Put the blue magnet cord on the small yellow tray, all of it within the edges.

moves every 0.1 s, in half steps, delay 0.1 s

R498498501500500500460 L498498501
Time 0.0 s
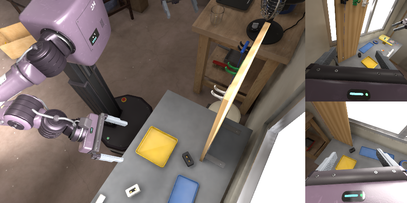C562 R458665300577564496497496400110e334640317 L513655430524526406404491473110e445678531

R510494505500502500500
R528488514500504500500
R552478523500508500500 L499500503
R573468530499510498500
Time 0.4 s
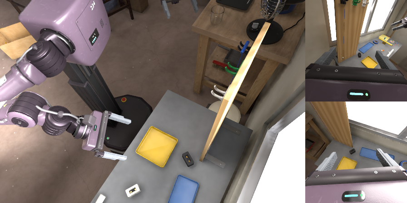C562 R465662302576564493494497400096e341638310 L512655430524526407404491473110e445678531

R582464538499512498500
R583464540499512498500
R582462542501512497500
R579460545501514497500
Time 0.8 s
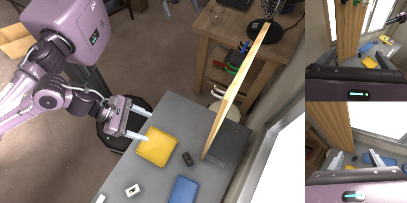C562 R484655311576563487485497401070e366633295 L513655430524526407404491473110e445678531

R575460549499514498500
R575460553499512498500e650470483
R575462555500512500500e642452501
R574462557500512500500e625428519
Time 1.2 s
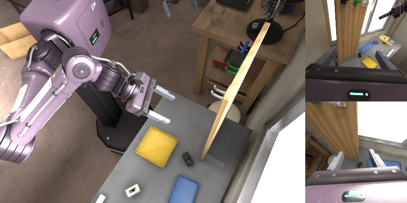C562 R501647321575563480475498403070e398626290 L513655430524526407404491473110e445678531

R570460559499512498500e603408535
R565460561499514498500e592406547
R563462563499512498500e585412560
R562462566499512498500e575410574
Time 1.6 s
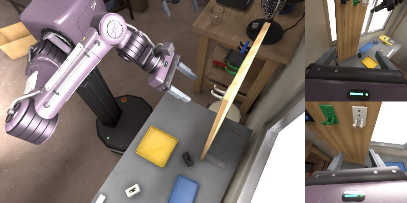C562 R515639333573563473467498406070e414611297 L513655430524526407404491473110e444678531

R560462566501512497500e565410586
R558462567501512497500e554414598
R557462569501512497500e547420609
R554462573499512498500e542430619
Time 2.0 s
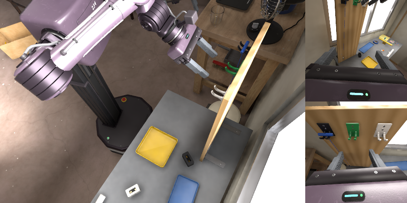C562 R530631348571562466458499409070e429591316 L513655430524526407404491473110e444678531

R550462574499512498500e534440628
R548464575501512497500e528454634
R541468564501510497500e523472619
R529474549500506500500e517488594
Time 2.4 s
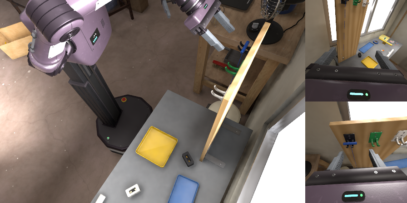C562 R543623366567562459448500414070e437576350 L513655431524526406404491473110e444678531

R515484527500504500500e511498558
Re506502523
hold
hold
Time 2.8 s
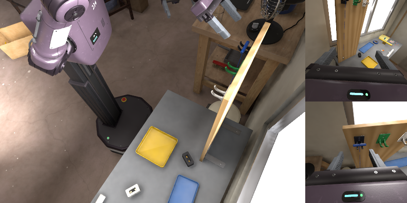C562 R545621370567562458447500415070e438575357 L513655431524526406404491473110e445678531

R496498499
hold
hold
R494498500
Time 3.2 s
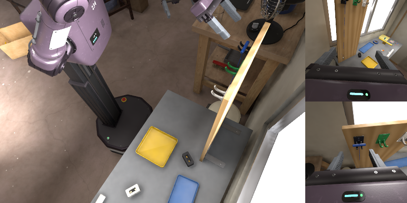C562 R545621370567562458447500415070e438575357 L513655431524526406404491473110e444678531

R493498498
hold
R495498497
hold
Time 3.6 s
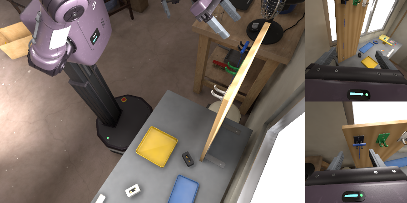C562 R545621370567562458447500415070e437575357 L513655430524526406404491473110e445678531

R497500497
R511514482
R527532461
R537540454502502499500
R538538456
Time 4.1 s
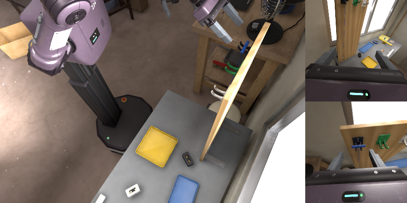C562 R548624366567562458447499415070e439577355 L512655431524526406404491473110e445678531

R528530470
R518518484
R506508494
hold
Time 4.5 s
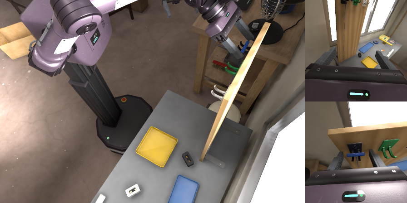C562 R556632359566562458446500416070e444581353 L513655430524526407404491473110e444678531

hold
hold
hold
hold
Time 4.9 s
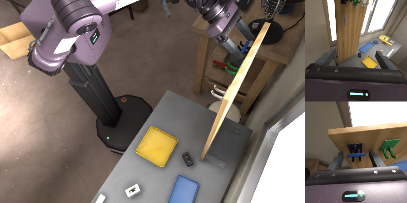C562 R556632360566562458446500416070e444582353 L513655431524526406404491473110e444678531

R497498497
R496498495
hold
R494500496
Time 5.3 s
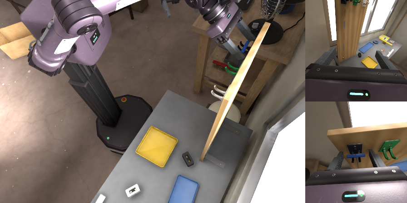C562 R556632359566562458446500416070e444582353 L513655431524526406404491473110e444678531

hold
hold
R497498499500500500460
R497498499500500500460
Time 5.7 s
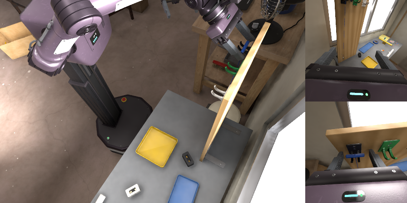C562 R556632359566562458446500416070e444582353 L513655430524526406404491473110e444678531

R495498497500500500460
R495498497
R495498497499500498460
R496500499499500498490
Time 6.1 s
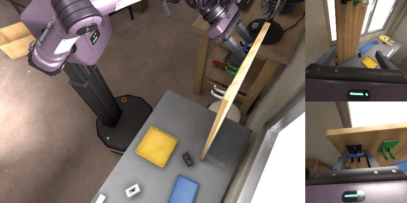C562 R556632359566562458446500416049e444582353 L513655431524526406404491473110e444678531

R496494499500500500490
R497482499500500500490
R494470500500500500500
R485470505
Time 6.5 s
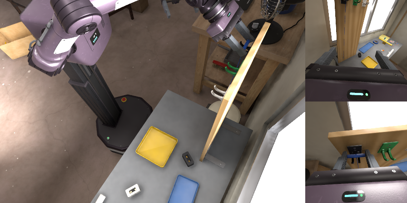C562 R556629359567561458446500416049e444581353 L513655430524526406404491473110e444678531

R476476510
R465488516
R458496520500502500500
R456498521501506502500e488488515
